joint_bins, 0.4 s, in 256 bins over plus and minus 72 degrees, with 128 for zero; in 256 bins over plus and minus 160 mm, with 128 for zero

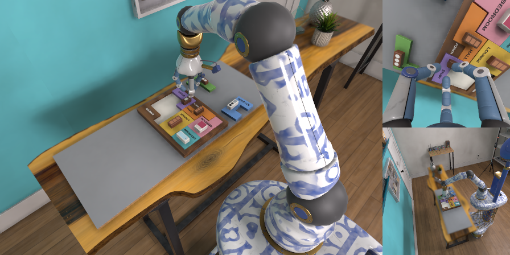R joints 1 32 -15 86 11 62 -105, 567 -98 80, 2 2 -100, 7 100 2, 26, tips 0 -20 145, 18 11 145, -19 11 145. Torso joints 589. Base. Camera 65 325 658, 49 -41 -77, -66 -75 -2

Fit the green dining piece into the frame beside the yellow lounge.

140 148 122 94 134 144 148 60 128 126 129 129 129 128 128 128 128 128 128 128 128
